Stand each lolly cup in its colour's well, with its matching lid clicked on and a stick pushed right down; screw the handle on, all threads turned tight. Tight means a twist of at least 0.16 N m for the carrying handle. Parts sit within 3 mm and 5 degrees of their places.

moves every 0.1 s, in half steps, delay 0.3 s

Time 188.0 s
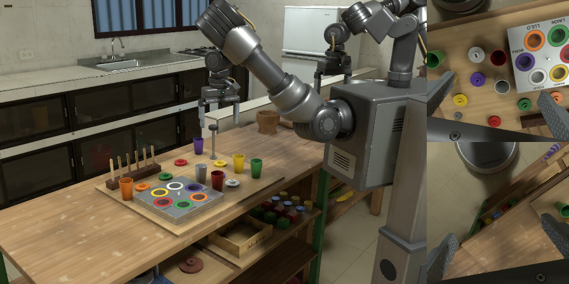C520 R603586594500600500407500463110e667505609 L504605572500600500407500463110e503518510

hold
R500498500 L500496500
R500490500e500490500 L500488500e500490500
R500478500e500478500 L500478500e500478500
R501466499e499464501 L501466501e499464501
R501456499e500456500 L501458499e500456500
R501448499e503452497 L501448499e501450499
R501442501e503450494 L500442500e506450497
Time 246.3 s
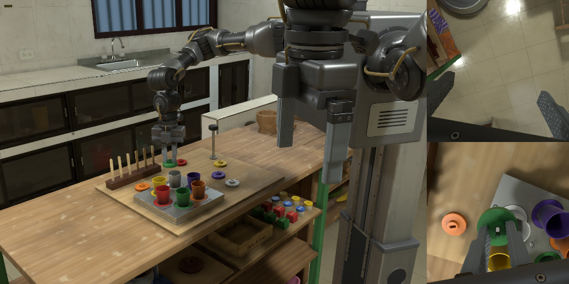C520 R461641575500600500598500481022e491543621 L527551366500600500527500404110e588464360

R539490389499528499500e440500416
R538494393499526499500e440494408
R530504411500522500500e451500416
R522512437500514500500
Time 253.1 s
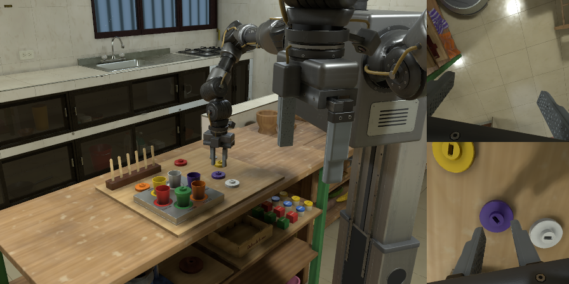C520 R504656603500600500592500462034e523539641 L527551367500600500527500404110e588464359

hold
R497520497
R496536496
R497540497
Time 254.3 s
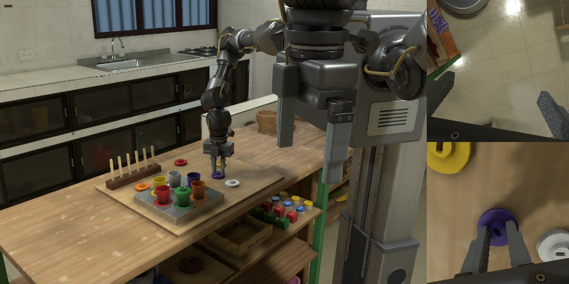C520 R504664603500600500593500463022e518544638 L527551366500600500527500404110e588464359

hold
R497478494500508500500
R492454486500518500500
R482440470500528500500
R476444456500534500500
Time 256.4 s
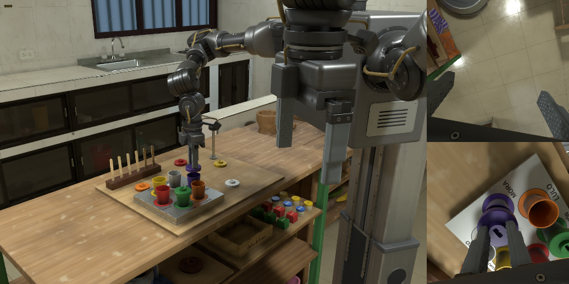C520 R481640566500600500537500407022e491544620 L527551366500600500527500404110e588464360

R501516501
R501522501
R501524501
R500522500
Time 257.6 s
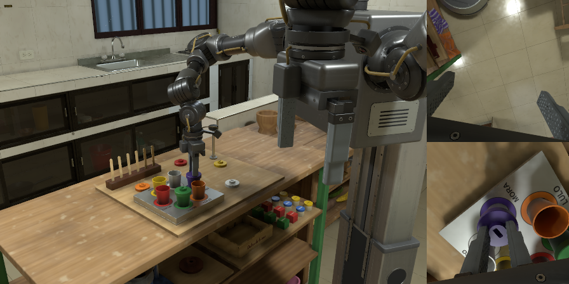C520 R482647566499600500536501407023e491548619 L527551366500600500527500404110e588464359

R500506503e499498499
R500498503499500499510e499492499
R500496503499500499508
R501494501
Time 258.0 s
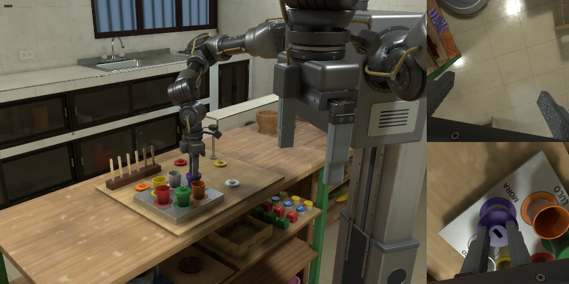C520 R481648566499600500536501407023e490549619 L527551366500600500527500404110e588464359

hold
hold
hold
hold
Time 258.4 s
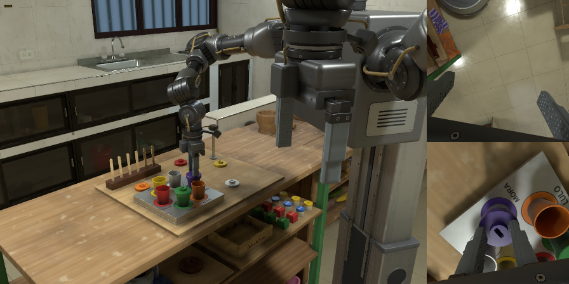C520 R481647567500600500537500407031e491547619 L527551367500600500527500404110e588464359

hold
hold
hold
hold
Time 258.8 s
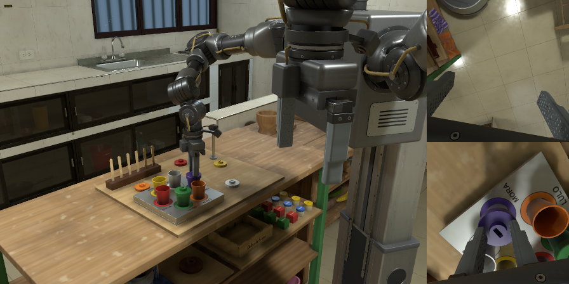C520 R482647566500600500537500407031e490547619 L527551366500600500527500404110e588464359

R504484507500498500500
R507472518500494500500
R517478548500484500500
R529496575500476500503
R539508596500468500500
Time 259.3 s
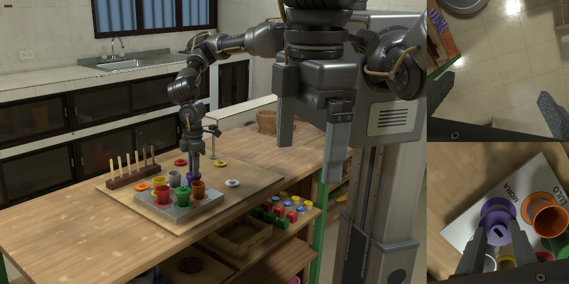C520 R482647567500600500537500407031e491547620 L527551366500600500527500404110e588464359

R542512602500464500504
R540514604500464500500
R539516602500464500500
R539516602501464501500
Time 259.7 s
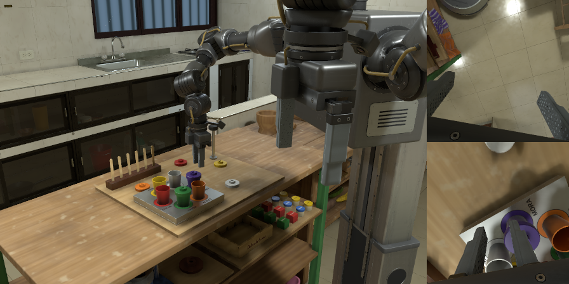C520 R487644579500600500550500414034e503543630 L527551366500600500527500404110e588464359

R539516602501464501500
R539516602500464500500
R539516602500464500500
R537522601500464500500
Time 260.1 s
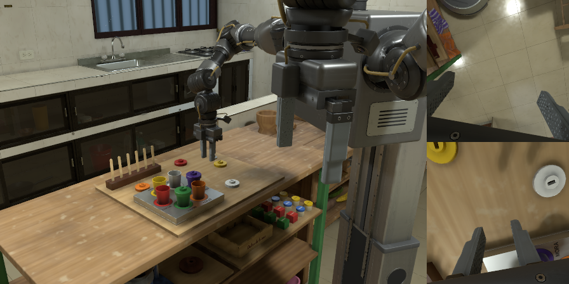C520 R495647600500600500570500429035e521538640 L527551366500600500527500404110e588464359

R536528594500464500500
R529534572500472500500
R518536547501482501500
R507526521
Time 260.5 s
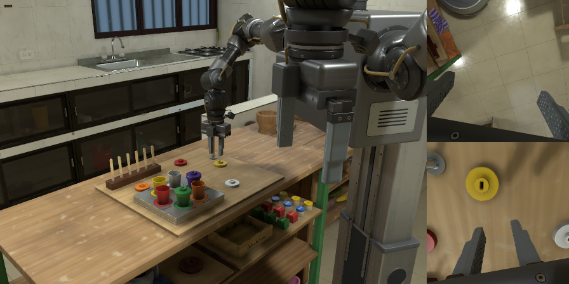C520 R502650620500600500585500447035e533533644 L527551367500600500527500404110e588464359

hold
hold
hold
hold
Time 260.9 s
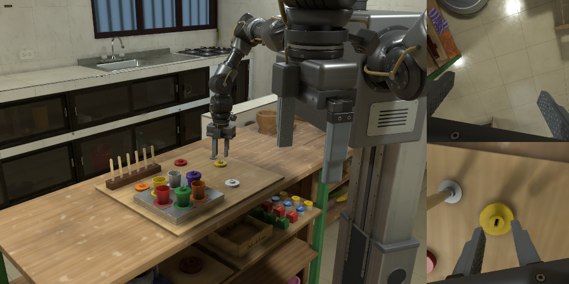C520 R507657631500600500592500460035e534533644 L527551367500600500527500404110e588464359

hold
R499518499
R497536497
R497540497500500497500
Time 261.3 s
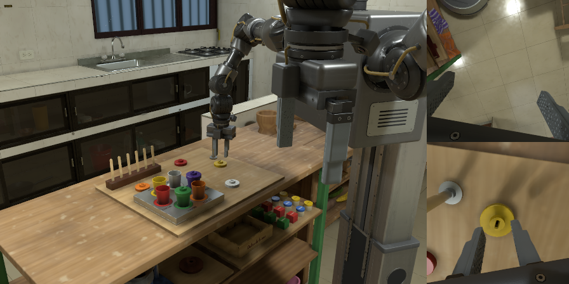C520 R507657631500600500592500460035e534533644 L527551366500600500527500404110e588464359

R497528500501500499478
R500516500500500500500
R501508499
hold
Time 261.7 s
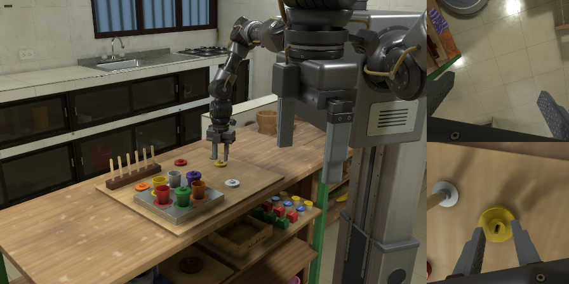C520 R506662631500600500592500460035e530536643 L527551366500600500527500404110e588464359

hold
hold
hold
hold
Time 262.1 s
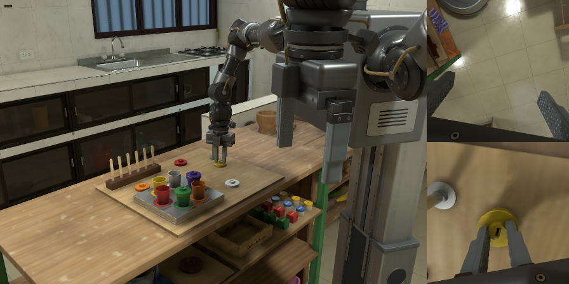C520 R506664631500600500592500460022e528537643 L527551366500600500527500404110e588464359

hold
R494476491
R485450479500498500500
R465438453
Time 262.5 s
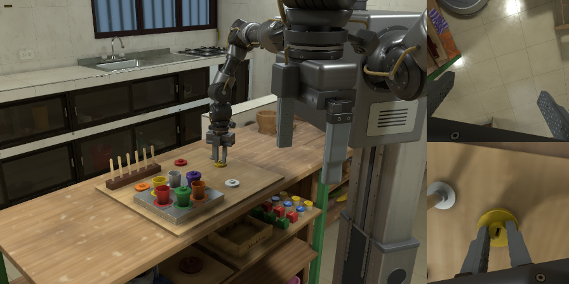C520 R506664631500600500592500460022e528537643 L527551366500600500527500404110e588464359

R448446428500496500500
R434458410500496500500
R429468405500494500500
R429476405
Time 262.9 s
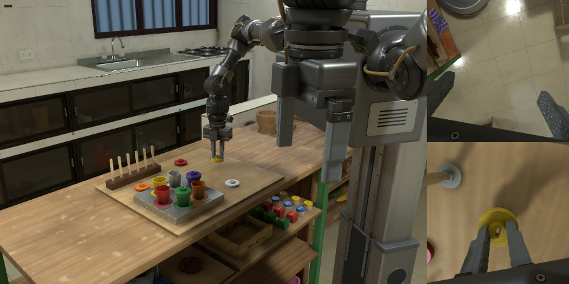C520 R502656624500600500592500461022e531534644 L527551367500600500527500404110e588464359

R430478406500496497500
R431476405499496499500e414518458
R431476405500494500500
R431474405
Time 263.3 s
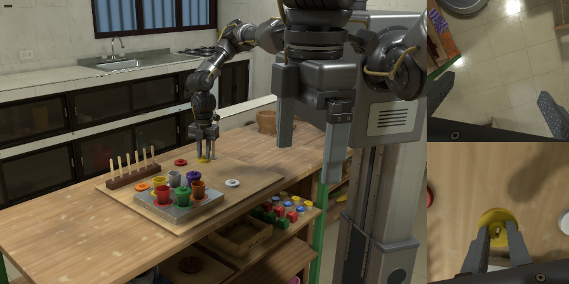C520 R488649606500600500593500464022e521538640 L527551366500600500527500404110e588464359

R431476402500496500500
R430476403500496500500
R429476405500494500500
R431478405500494500500
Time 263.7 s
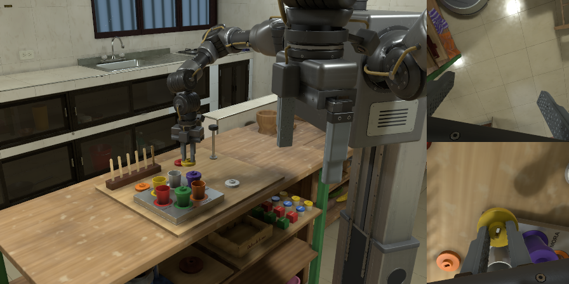C520 R474644587500600500594500467022e504541631 L527551366500600500527500404110e588464359

R434482408
R445492422500498500500
R457504442500498500500
R476506467
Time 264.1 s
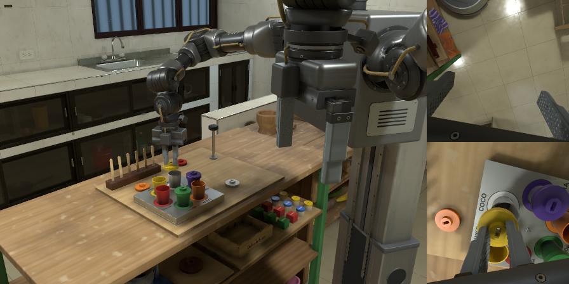C520 R460640568500600500596500470022e488543617 L527551367500600500527500404110e588464359

hold
hold
hold
hold
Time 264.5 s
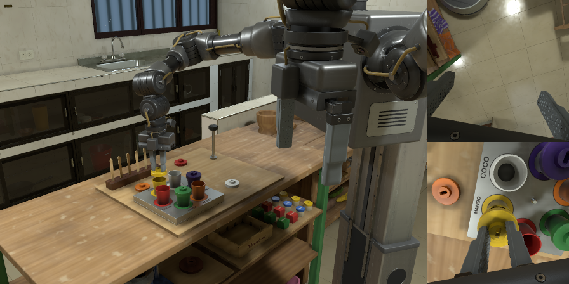C520 R452640558501600500596499471022e479545606 L527551366500600500527500404110e588464359

R500508500500496500500e499498499
R500516500500494500500e496502493
R500522500
R500524500
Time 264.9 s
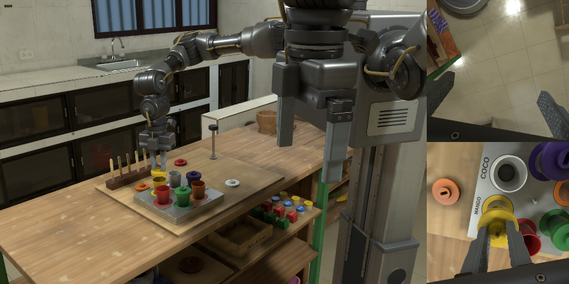C520 R453640558500600500596500471022e479545606 L527551367500600500527500404110e588464359

R501524501
R501522501
R501520499
R500518500
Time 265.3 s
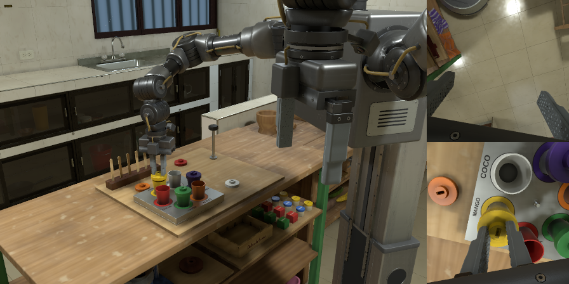C520 R452644558500600500597500474022e478546605 L527551366500600500527500404110e588464359

R501516501
R501520501
hold
R500520503
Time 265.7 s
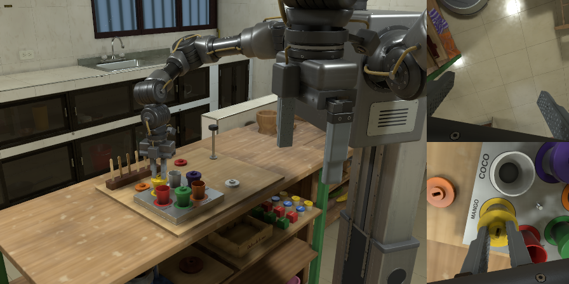C520 R452647558500600500597500474022e478548604 L527551366500600500527500404110e588464359

hold
hold
R501508504
R501500504500500500510
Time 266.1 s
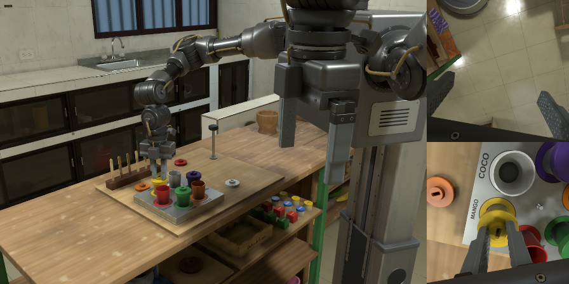C520 R452648558500600500596500474023e478549604 L527551366500600500527500404110e588464359

R500498503501500499508
R501496501
hold
hold
R500498500
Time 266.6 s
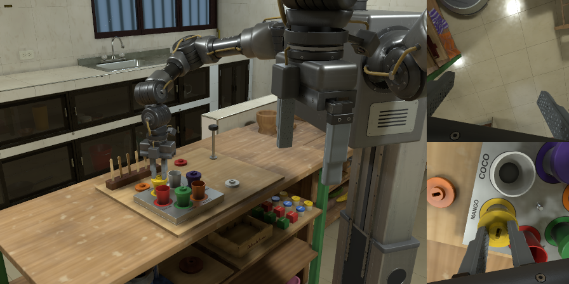C520 R452648558500600500597500474026e478548604 L527551366500600500527500404110e588464359

hold
hold
hold
hold
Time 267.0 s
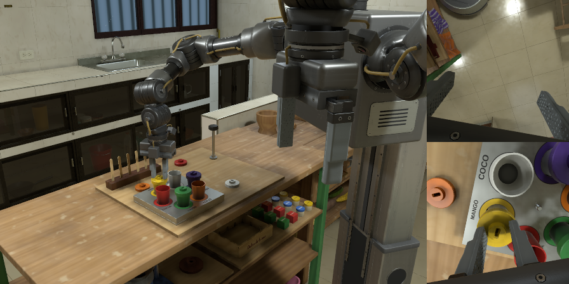C520 R453647558500600500597500474031e478548604 L527551366500600500527500404110e588464359

hold
R500484506
R498472518500500500503
R498482547
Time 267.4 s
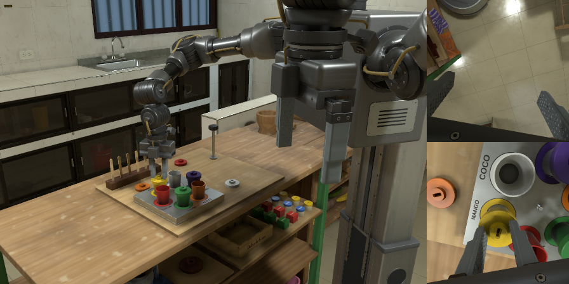C520 R452647558500600500597500474031e478548604 L527551367500600500527500404110e588464359

R494504571500500500504
R478522583
R456530575
R429536550e486508480
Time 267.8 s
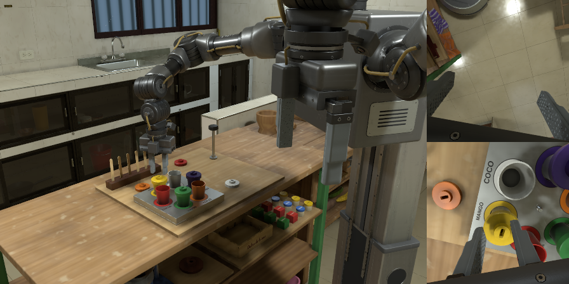C520 R452644562500600500597500474034e480546607 L527551366500600500527500404110e588464359

R415540525
R429542508
R458544503
R484530501
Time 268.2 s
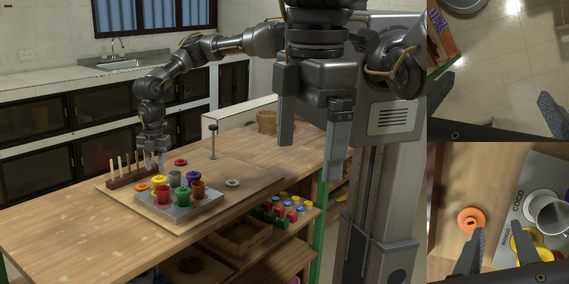C520 R445649577501600500596499474035e482547610 L527551367500600500527500404110e588464359

R496512501
R501500501499500501500
hold
R500500500
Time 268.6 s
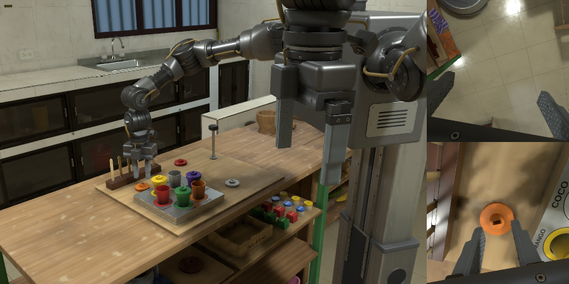C520 R434657577501600500597500474035e477552602 L526551366500600500527500404110e588464360

R499510499
R497528500
R499536499
R500534500
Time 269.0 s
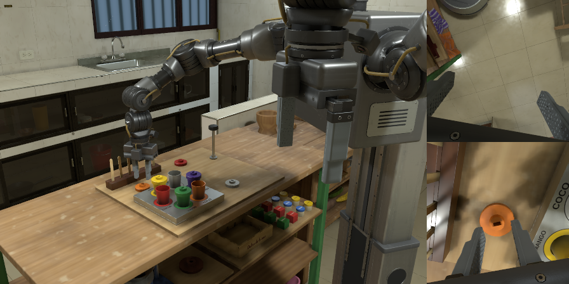C520 R434657578500600500597500474035e478552602 L527551367500600500527500404110e588464360

R500522500500500500478
R500514500
hold
hold
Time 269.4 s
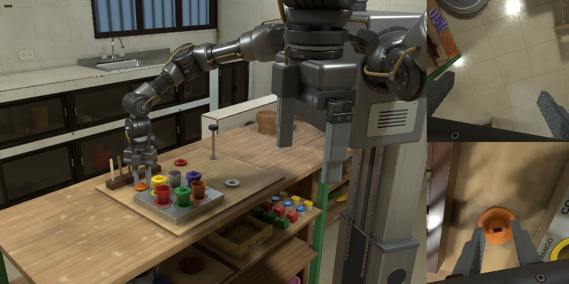C520 R434663578500600500597500474035e477556600 L527551366500600500527500404110e588464360

hold
hold
hold
hold
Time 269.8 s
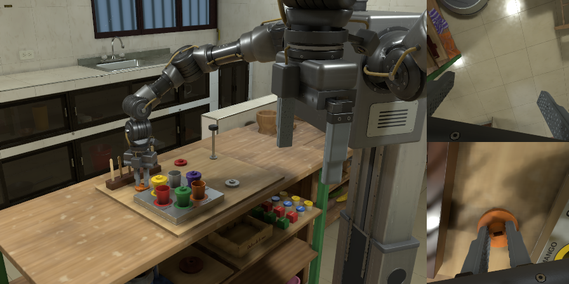C520 R434665578500600500597500474021e477557599 L527551366500600500527500404110e588464360

R501474499500492500500
R504446499500484500500
R511424494500474500500
R523420489500466500500
R538422479500462500500e512446535
R554434472500460500500e517454534
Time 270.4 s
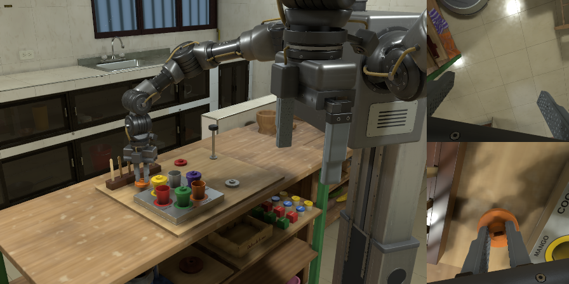C520 R434660577500600500598500479021e477554601 L527551366500600500527500404110e588464360

R567452465500460500500e515468527
R572468462499462499500e514478523
R578480460500462497500e510490516
R579484458500462497500e506496509
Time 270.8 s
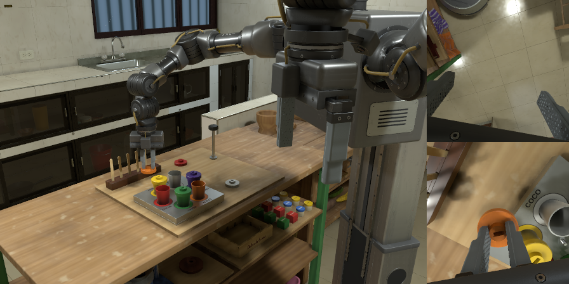C520 R443644573499600500600501507021e480544608 L527551366500600500527500404110e588464359

R581486457500460500500e501496501
R581486457500460500500
R581488457500462500500
R581488457499462499500
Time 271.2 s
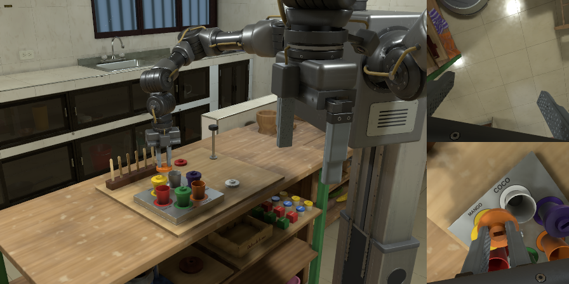C520 R458639565500600500594500533021e483541612 L527551366500600500527500404110e588464360

R582494458500460497500
R578500460501462499500
R564514465500470500500
R545522475499480499500
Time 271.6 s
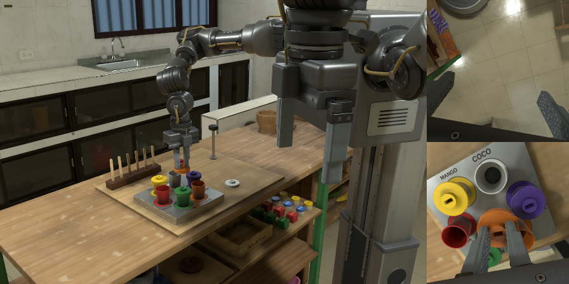C520 R474637556500600500582501557021e482541611 L527551366500600500527500404110e588464359

R526520486499490499500
hold
hold
hold
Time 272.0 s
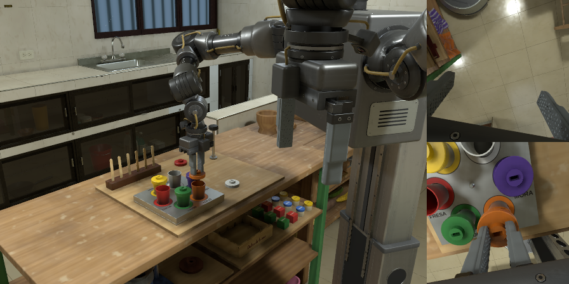C520 R485639550500600500570500571021e478545605 L527551366500600500527500404110e588464359

hold
R499508501
R499516501
R499522501
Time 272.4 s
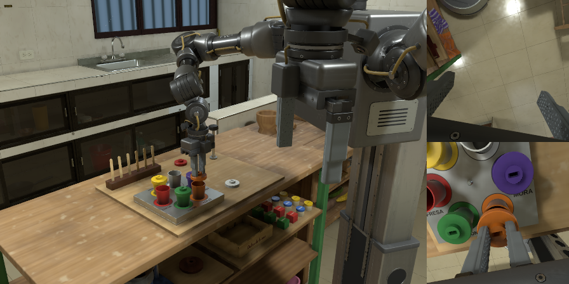C520 R486640549500600500569500572021e478546604 L527551367500600500527500404110e588464359

R499524501
R501524501
R500522500
R501520499
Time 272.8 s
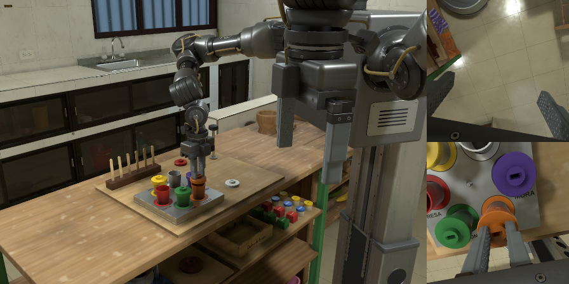C520 R486643550500600500569500572021e478547604 L527551366500600500527500404110e588464359

R500518500
R500516500
R500518500
R500520500500500500500
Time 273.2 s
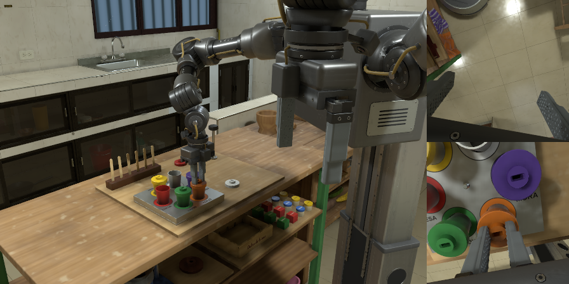C520 R486647550500600500569500572021e479551604 L527551366500600500527500404110e588464359

hold
hold
hold
hold
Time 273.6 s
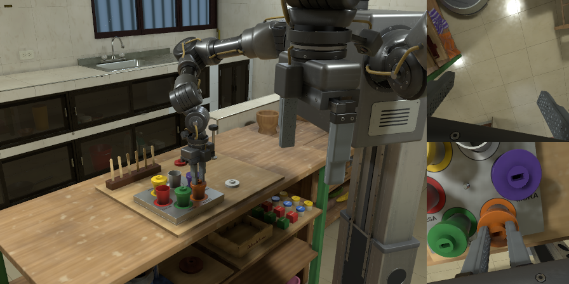C520 R486648550500600500569500572021e479551604 L528551366500600500527500404110e588464359

R501510501
R501502501500500500510
R500500500
R500498500
Re496492496
